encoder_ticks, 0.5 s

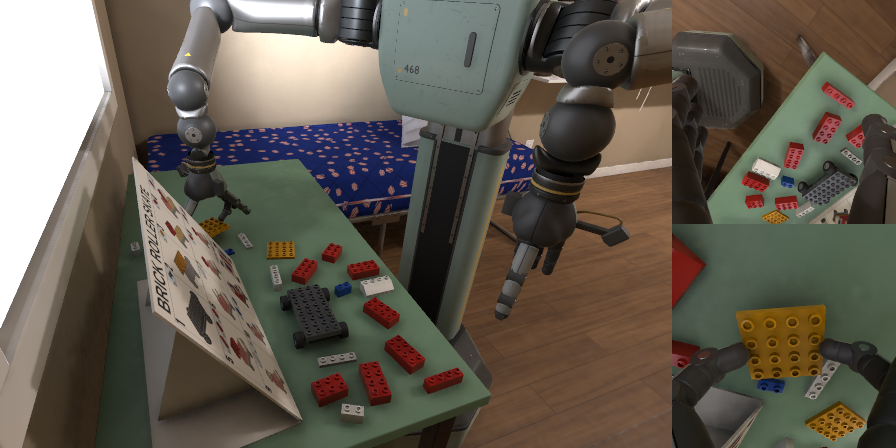R joints 95 59 -121 106 -64 -4 -49, 458 -360 37, -2 -1 -100, -100 -5 2, 53, tips 0 -36 132, 23 97 134, 0 35 133, -23 97 134. L joints 119 63 -124 134 -76 4 -23, 378 297 170, 0 0 -100, 100 -1 0, 126, tips 0 76 145, 23 -74 147, 0 -74 147, -23 -74 147. Torso joints 682. Base. Camera 927 355 530, -70 -51 -50, -62 79 5
3126,2725,672,3249,1317,1998,1494,53,0,-36,132,23,97,134,0,35,133,-23,97,134,3400,2769,641,3577,1185,2093,1791,126,0,76,145,23,-74,147,0,-74,147,-23,-74,147,682,0,0,2048

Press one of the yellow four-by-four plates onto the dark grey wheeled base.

3153,2646,712,3370,1261,1992,1782,38,0,-26,129,23,88,140,0,19,128,-23,88,140,3400,2769,641,3577,1185,2093,1791,126,0,76,145,23,-74,147,0,-74,147,-23,-74,147,682,0,0,2048
